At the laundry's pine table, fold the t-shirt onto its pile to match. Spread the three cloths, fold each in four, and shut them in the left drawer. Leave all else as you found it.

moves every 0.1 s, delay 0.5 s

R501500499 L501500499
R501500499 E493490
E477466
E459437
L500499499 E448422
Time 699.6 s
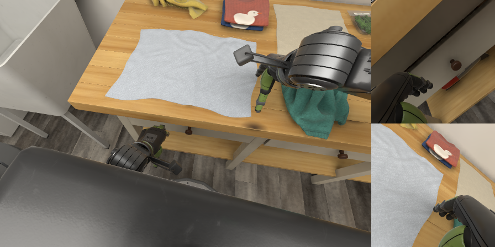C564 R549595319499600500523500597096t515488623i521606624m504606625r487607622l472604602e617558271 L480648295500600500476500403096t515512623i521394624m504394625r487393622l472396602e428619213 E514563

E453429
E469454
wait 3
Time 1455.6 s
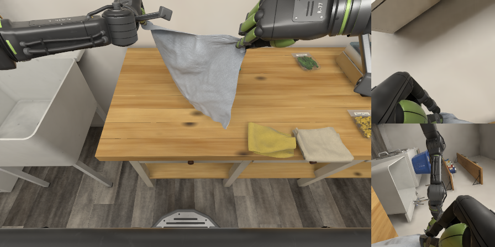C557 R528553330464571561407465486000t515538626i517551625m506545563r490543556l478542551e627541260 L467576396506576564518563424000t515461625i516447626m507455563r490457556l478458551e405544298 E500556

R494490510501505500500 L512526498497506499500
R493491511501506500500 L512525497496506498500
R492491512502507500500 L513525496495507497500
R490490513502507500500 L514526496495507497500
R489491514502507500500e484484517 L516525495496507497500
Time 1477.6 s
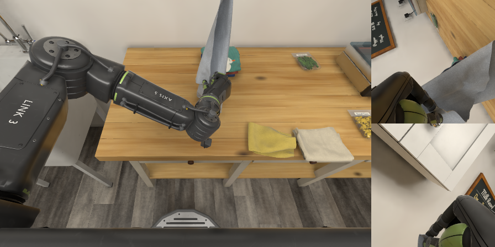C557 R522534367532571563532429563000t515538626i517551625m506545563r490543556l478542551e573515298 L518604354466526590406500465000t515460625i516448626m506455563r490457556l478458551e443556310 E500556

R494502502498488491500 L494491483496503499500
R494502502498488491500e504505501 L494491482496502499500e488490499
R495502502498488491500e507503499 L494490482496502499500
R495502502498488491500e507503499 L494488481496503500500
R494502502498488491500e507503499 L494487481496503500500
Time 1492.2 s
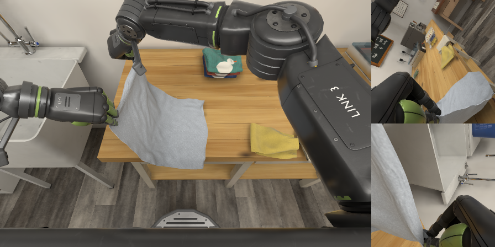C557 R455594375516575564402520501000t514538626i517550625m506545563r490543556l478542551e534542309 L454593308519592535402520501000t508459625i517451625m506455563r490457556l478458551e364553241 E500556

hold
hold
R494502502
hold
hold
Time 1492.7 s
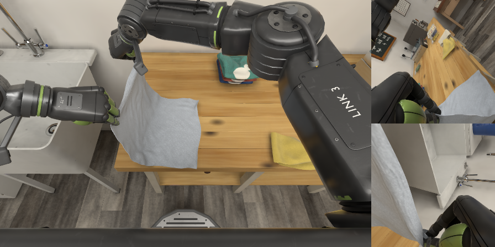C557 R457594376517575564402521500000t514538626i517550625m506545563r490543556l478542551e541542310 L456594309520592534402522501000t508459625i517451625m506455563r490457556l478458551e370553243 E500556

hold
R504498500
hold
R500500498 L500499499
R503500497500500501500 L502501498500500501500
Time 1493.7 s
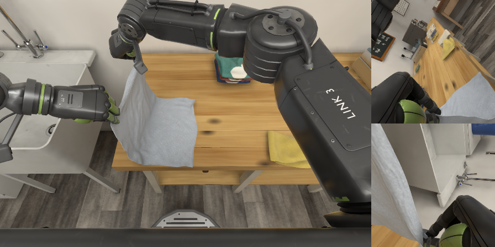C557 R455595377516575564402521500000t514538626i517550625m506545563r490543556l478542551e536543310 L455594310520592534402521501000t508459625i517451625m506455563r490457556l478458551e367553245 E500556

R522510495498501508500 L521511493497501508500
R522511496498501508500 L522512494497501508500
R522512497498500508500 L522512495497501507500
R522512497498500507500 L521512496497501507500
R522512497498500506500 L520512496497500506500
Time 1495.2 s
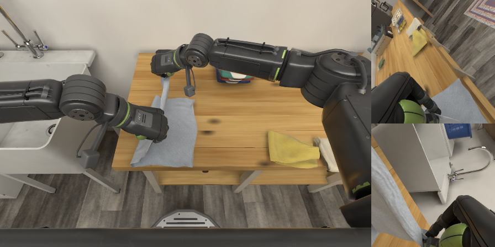C557 R481612373494584555400491503000t514538626i517550625m506545563r490543556l478542551e573562310 L479612305492597522400491503000t508458625i517451625m506455563r490457556l478458551e385556285 E500556

R516516498496499504500 L516516498498500504500
R516516499495499504500 L515517498497500504500
R515517498495499504500 L514517499497500504500
R514518498495499504500 L513519499497500504500
R514518499496499504500 L513519499498500504500
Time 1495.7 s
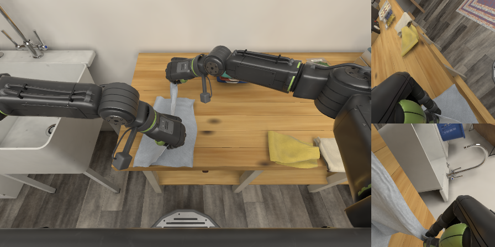C557 R491619373487586550402482504000t514538626i517550625m506545563r490543556l478542551e582567307 L488619304484597517402483503000t508458625i517451625m506455563r490457556l478458551e397558296 E500556

R513518499496499504500 L513518498498500504500
R513518498495499505500 L513518498499500504500
R511516498495499505500 L511517498500500504500
R509514498496499505500 L509515498500500504500
R506510499498499504500 L507511498500500503500
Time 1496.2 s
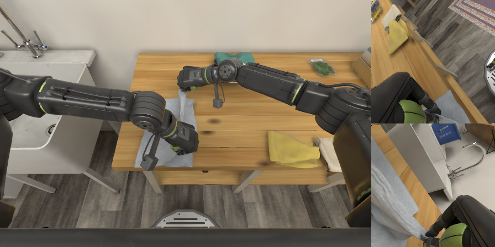C557 R499629372479588542403475504000t514538626i517550625m506545563r490543556l478542551e586577302 L495629304476596512403475505000t508458625i517451625m506455563r490457556l478458551e409564303 E500556

R504508499498499502500 L504507498500500502500
R502503499 L502503499
hold
hold
hold
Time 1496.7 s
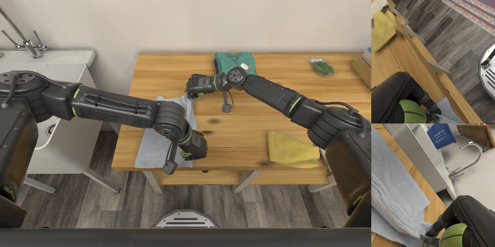C557 R504639372471589534406468505000t514538626i517550625m506545563r490543556l478542551e585587298 L501639304468594510405468505000t508458624i517451625m506455563r490457556l478458551e420569307 E500556

hold
R500498499
R500497500
hold
R500498499
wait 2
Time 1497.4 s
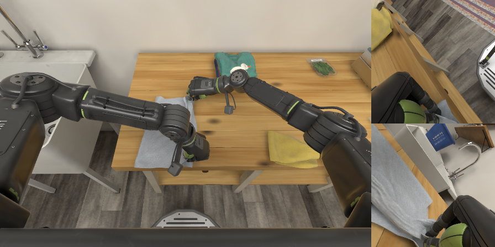C557 R506641372469589532406466505000t514538626i517550625m506545563r490543556l478542551e585590297 L502641304467594510406466505000t508458624i517451625m506455563r490457556l478458551e422570307 E500556

R502500498499500501500 L501499499501500501500
R503501498498499502500 L503500498501500502500
R504501498498499502500 L504501498500500502500
R503500498498499502500 L503502498
R503501498498499502500 L503502498500500501500
R502501498 L503501497500500502500
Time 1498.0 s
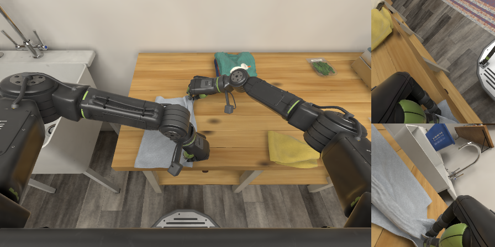C557 R506641372469589532406466505000t514538626i517550625m506545563r490543556l478542551e585589297 L502641304466594511406466505000t508458624i517451625m506455563r490457556l478458551e422570307 E500556

R502500498499500501500 L502500498
hold
hold
hold
Rt503520492i503484493m500500501l500500501 Lt508482494i503516493m500500501l500500501
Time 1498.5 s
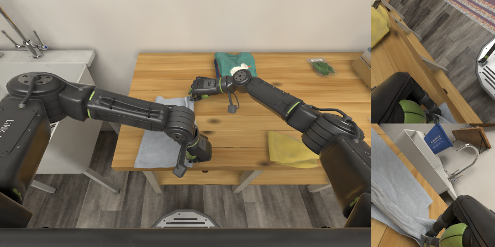C557 R507642372465589528407463504000t514538626i517550625m506545563r490543556l478542551e584591297 L504642303463593510407463505000t508458624i517451625m506455563r490457556l478458551e426571308 E500556

Rt502510495i501495497m500499504r500499502l500500503 Lt508493497i501505497m500501505r500501504l500500502
Rt501497498i499509500m500499508r500498506l501498507 Lt507507499i499491500m500502508l501502504
Rt501492499i498514500m500499510r500497507l501498505 Lt507512500i498485500m500500506r500502508l501502505
Rt502490500i498515500r500499507 Lt507513501i497483501m500500506
Rt501493501i499508501l500500502 Li498490501m500500502r500501505
Rt500498500r500500502 Lt500502500i499497500m500500502l500500502
Rr500500501l500500502 Li500501500m500500502
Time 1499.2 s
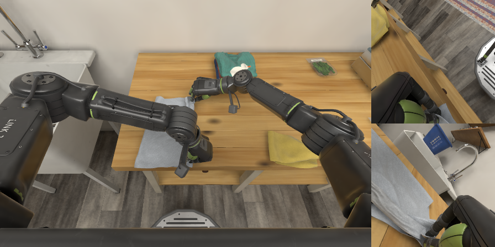C557 R508642372465589528408462505000t514538625i517550625m506545564r490543556l478542552e584591297 L504642303463592510407462505000t508458624i517451625m506455564r490458557l478458552e426571308 E500556

Ri500499500 Ll500500502
hold
Ll500501501
hold
hold
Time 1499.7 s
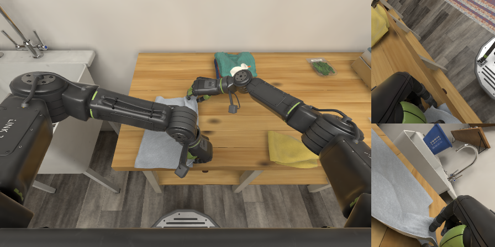C557 R508642372465589528408462505011t515529624i515565626m506544574r490540565l478540558e584591297 L504642303463592510407462505011t515471624i515435625m507456572r490460566l479460557e426571308 E500556

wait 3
R504499498 L504498498
R509498498 L509497498
R516497498e508496498 L515495498e515496504
R520496497 L518492497
R521493497 L515488498
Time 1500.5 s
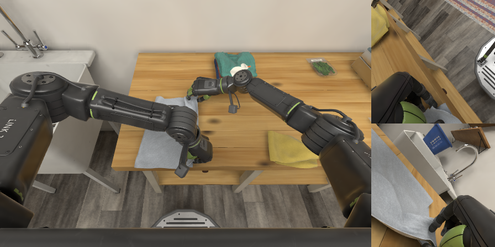C557 R508642372465589528408462505010t515529624i515564626m506544574r490540566l478540559e584591297 L504642303463592510407462505010t515471624i515436625m507456574r490460566l478461559e426571308 E500556

R518488496 L509485499
R513479495 L505480501
R510472494 L503476502
R509471492 L502476504
R509474491e516485497 L501478505501499499500
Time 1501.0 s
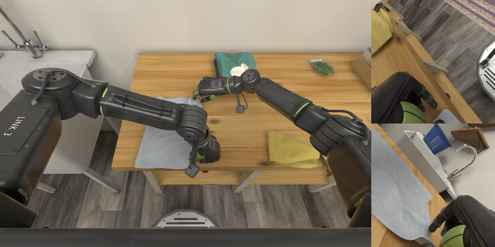C557 R515641371465589528408462505010t515529624i515564626m506544574r490540566l478540559e588590295 L510640302463592510408462505010t515471624i515436625m507456574r490460566l478461559e432570310 E500556

R509480491499504501500 L498482505501495495500
R509484491497509502500 L496484505502492490500
R508487488497511502500 L493486506503490488500
R507488487497511502500 L491487506503489488500
R507489486497510502500 L488488506503489488500
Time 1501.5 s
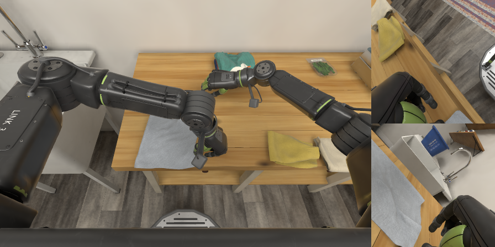C557 R521629368465589528408462505010t515529624i515564626m506544574r490540566l478540559e597585292 L513629304463592511407463505010t515471624i515436625m507456574r490460566l478461559e434564311 E500556

R507489485497510502500 L487488506503489487500
R507490483497511502500 L485488507503490487500
R507491482497511502500 L483489507502490488500
R507491480497511502500 L480489508503489488500
R506492479497510502500 L479491508503489488500e465503478
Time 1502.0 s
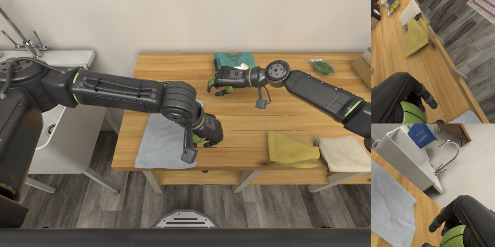C557 R526622363467590529411460522010t515529624i515564626m506544574r490540566l478540559e608579287 L511621308479597510403480488010t515471624i515436625m507456574r490460566l478461559e423563309 E500556

R506493478497510502500 L477492508503490488500e467503475
R505494476497511503500 L475493508503490489500e466507471
R504494474497511503500 L473493509503490488500e467508467
R504494474497511503500 L472494509503490488500
R505496473497511502500 L470495510503489488500
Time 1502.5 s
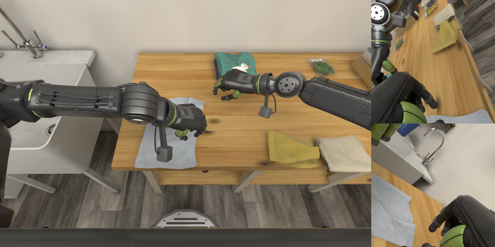C557 R531617354469590531419458541010t515529624i515564626m506544574r490540566l478540559e617571279 L503616312500599513405505468010t515471624i515436625m507456574r490460566l478461559e405567300 E500556

R505496473497511502500 L469496510502490488500
R504497475497510502500 L471498509502491489500
R503498478498508502500 L475499508502492491500
R503499483499506502500 L482499506502494494500
R502499489499504501500 L488499504501496497500
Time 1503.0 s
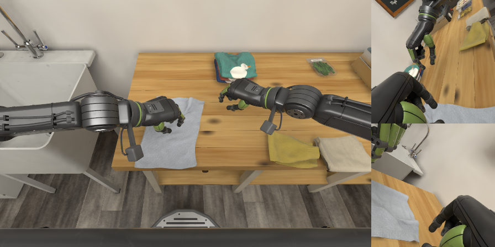C557 R533614341471590532430457557010t515529624i515564626m506544574r490540566l478540559e624569269 L490612318519596520416527452010t515471624i515436625m507456574r490460566l478461559e386570284 E500556

L494500501501498498500
hold
L501499499
hold
hold
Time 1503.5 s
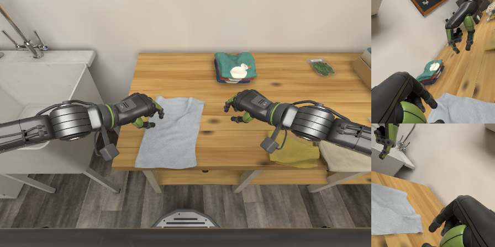C557 R535613330472590533441457568010t515529624i515564626m506544574r490540566l478540559e628572259 L477611323532591527430541442010t515471624i515436625m507456574r490460566l478461559e375570267 E500556

hold
R500500498
L501499499
R501500498
L501499499
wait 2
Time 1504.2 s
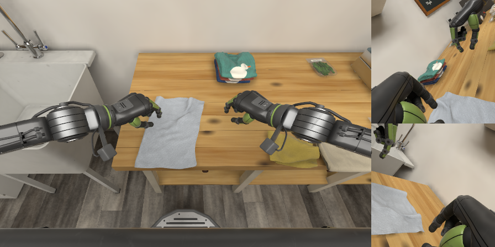C557 R535614330473591532441458569010t515529624i515564626m506544574r490540566l478540559e628572258 L476611323532591528431543442010t515471624i515436625m507456574r490460566l478461559e374570265 E500556

B497502500
B488507500
B475514500
B461521500
L497497488 B452526500
B448529500
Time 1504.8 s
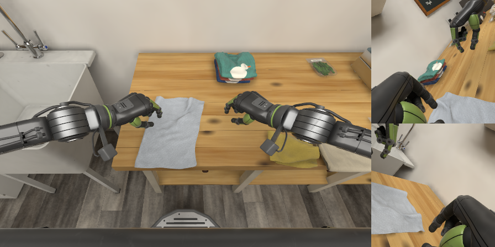C557 R535614329473591532441458569010t515529624i515564626m506544574r490540566l478540559e628572258 L477611323532591528431543442010t515471624i515436625m507456574r490460566l478461559e374570265 E500556

B448529500
B452527500
B460523500
B470517500
B483510500
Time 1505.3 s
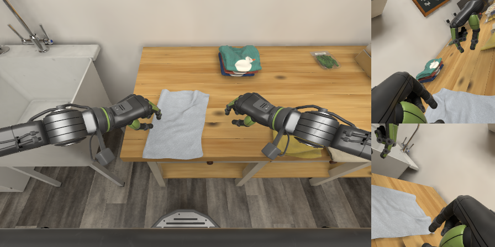C558 R535614325472591532441458569010t515529624i515564626m506544574r490540566l478540559e628571251 L476611319532591527431542441010t515471624i515436625m507456574r490460566l478461559e372570258 E500556

hold
hold
R500501500
hold
hold
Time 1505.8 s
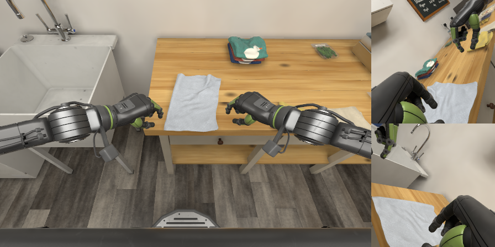C557 R538613329473591533441458569010t515529624i515564626m506544574r490540566l478540559e632571257 L479611323533590528431543442010t515471624i515436625m507456574r490460566l478461559e378571266 E500556

hold
hold
hold
hold
hold
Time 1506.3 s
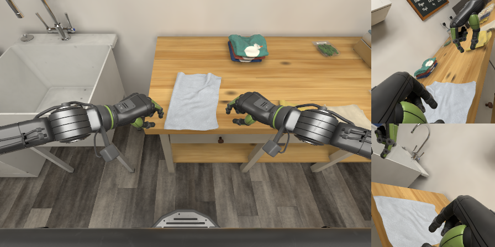C557 R537614328473591532441458569010t515529624i515564626m506544574r490540566l478540559e630571254 L478611322532591527431542441010t515471624i515436625m507456574r490460566l478461559e376571263 E500556

R499502498501501501500t500490500i500509499 L502502499501498500500t500510500i500490500
R497504498502502501500i500510499 L502505501502497499500
R494508500503503502500i500508500 L503510504502495498500
R492513502504505502500 L503515507503492497500
R491517502505506503500 L505519508504490497500
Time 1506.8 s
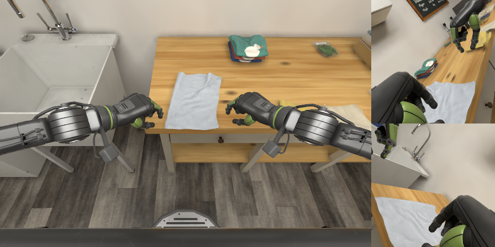C557 R537614328473591532441458569010t515529624i515564626m506544574r490540566l478540559e630571255 L478611322532590528431543442010t515471624i515436625m507456574r490460566l478461559e376571264 E500556

R490518502505507503500 L505521509505490497500
R490518503506507504500 L506520508506489497500
R491519504506507504500 L505520508506489497500
R492520504506507503500 L505521508505489496500
R493519504506507503500 L505522509505489496500
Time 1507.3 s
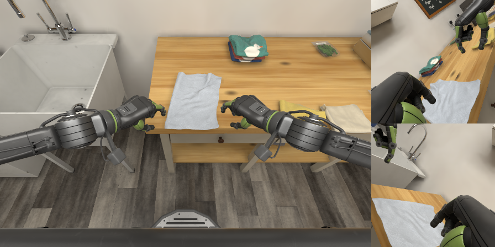C557 R534617329472589537446454570024t515520624i515574625m506544574r490540566l478540559e628578256 L479615324533589533437546438024t515480624i515426625m507456574r490460566l478461559e378577263 E500556

R493519504506507504500 L506521508506489497500
R494520504505507504500 L506521508506489497500e522530487
R495521505504505502500 L506521507504491497500
R496521506503504501500 L506521508503494498500
R496521507502502501500 L506522508
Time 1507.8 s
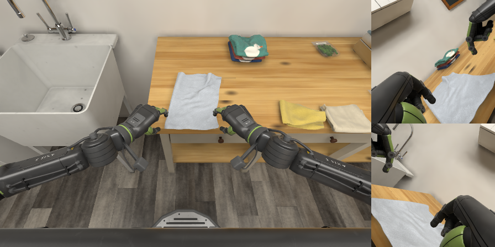C557 R528627332472583549458444571025t515520624i515574625m506544574r490540566l478540559e620596252 L481626330531583547453556432025t515481624i515426625m507456574r490460566l478461559e385596258 E500556

R497520507e485513504 L506521507
R498519507e487509507 L505518506
R499516507 L505515505
R500511505 L504510503
R501507502 L503507502
